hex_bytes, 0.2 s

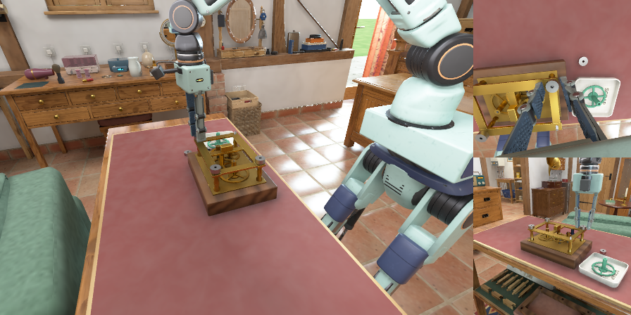R -113 293 633, 0 100 1, -50 -1 87, 34. Base. Camera 428, -1 52 86, 100 1 0

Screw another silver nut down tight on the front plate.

8008008007EE7F2256C1B800800800
